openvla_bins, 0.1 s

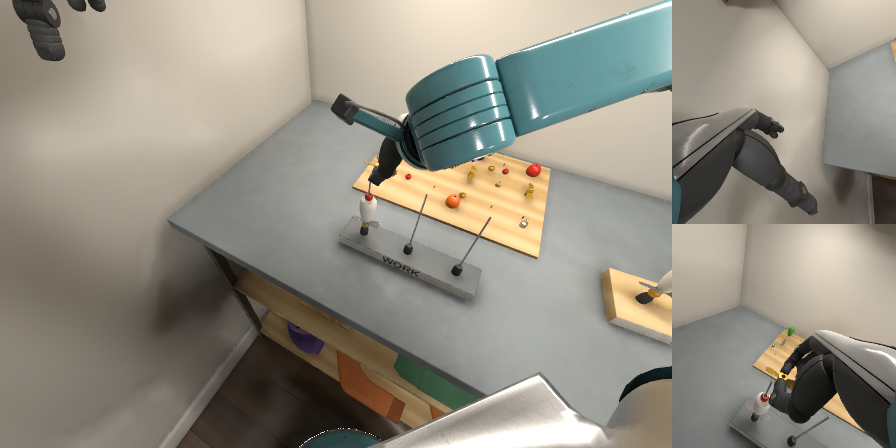R 67 -82 444, -32 43 84, 44 -72 53, 2, tips 18 34 107, 19 56 108, 6 45 63. L -223 -175 240, -14 64 75, 27 76 -59, 96, tips 15 12 123, 21 -106 124, 4 -106 125. Base. Head -19 50. Camera 1319, 0 -64 -77

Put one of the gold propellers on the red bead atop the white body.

126 128 129 129 126 125 0 128 128 128 128 128 128 128 128 128 128 128 128 128 128 128 255 128 128 128 128 128 128 128 128 128 128 128 128 128 128
